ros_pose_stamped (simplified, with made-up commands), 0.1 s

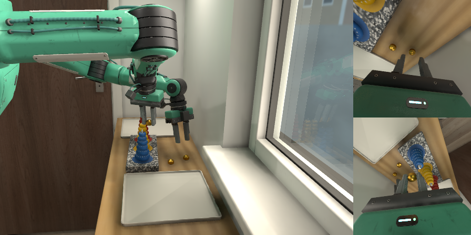R 560 55 181, 11 16 -98, -80 60 1, 25. L 707 89 83, 8 -22 -97, 95 32 0, 38. Base. Camera 304 -922 516, 33 89 -30, 94 -34 2
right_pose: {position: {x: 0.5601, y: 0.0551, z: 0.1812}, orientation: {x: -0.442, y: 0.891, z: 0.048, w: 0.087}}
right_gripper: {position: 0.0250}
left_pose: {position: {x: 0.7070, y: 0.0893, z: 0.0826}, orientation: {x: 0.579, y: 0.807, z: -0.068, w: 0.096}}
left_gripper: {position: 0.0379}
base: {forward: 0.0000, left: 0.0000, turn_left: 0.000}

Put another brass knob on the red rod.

right_pose: {position: {x: 0.5486, y: 0.0626, z: 0.1884}, orientation: {x: -0.462, y: 0.881, z: 0.050, w: 0.086}}
right_gripper: {position: 0.0167}
left_pose: {position: {x: 0.7118, y: 0.0741, z: 0.0744}, orientation: {x: 0.534, y: 0.834, z: -0.074, w: 0.113}}
base: {forward: 0.0000, left: 0.0001, turn_left: 0.000}
